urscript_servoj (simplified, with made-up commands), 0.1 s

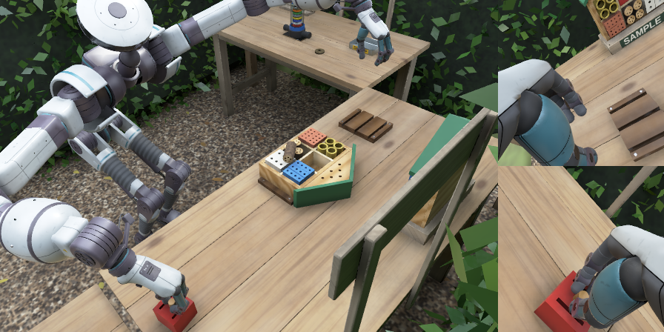R joints 128 78 -83 87 91 -61 -2, 784 -606 81, 0 -1 -100, 99 17 -1, 7, tips 22 43 153, 30 71 155, 6 71 155. L joints 153 51 -107 62 108 -64 -9, 941 471 244, 1 0 -100, -95 30 0, 51, tips 21 -23 153, 30 -94 155, 6 -94 154. Torso joints 252. Camera 1230 -882 940, -40 62 -68, 87 49 -7
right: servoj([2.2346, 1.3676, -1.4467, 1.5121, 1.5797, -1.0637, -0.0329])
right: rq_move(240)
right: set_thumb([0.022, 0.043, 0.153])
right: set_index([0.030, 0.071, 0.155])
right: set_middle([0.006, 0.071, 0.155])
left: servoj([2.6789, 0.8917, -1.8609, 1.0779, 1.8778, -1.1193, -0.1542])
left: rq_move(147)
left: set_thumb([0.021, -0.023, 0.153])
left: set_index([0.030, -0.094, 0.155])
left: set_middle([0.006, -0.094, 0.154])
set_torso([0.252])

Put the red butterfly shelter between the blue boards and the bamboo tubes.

right: servoj([2.2506, 1.3635, -1.4272, 1.5080, 1.5795, -1.0976, -0.0323])
right: rq_move(255)
right: set_thumb([0.023, 0.055, 0.150])
right: set_index([0.029, 0.063, 0.152])
right: set_middle([0.006, 0.065, 0.153])
left: servoj([2.6795, 0.8932, -1.8609, 1.0796, 1.8777, -1.1194, -0.1540])
left: set_thumb([0.021, -0.022, 0.153])
